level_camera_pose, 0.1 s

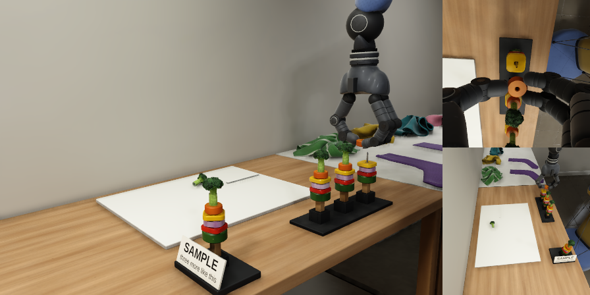R 315 201 886, 1 100 -2, 61 -2 -79, 19, tips 0 -22 158, 15 19 160, -15 19 160. Camera 349, -1 21 98, 100 4 0
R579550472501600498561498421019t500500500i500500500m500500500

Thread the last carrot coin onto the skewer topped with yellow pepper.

R579550472501600498561498421004t500505498i500494497m500493496
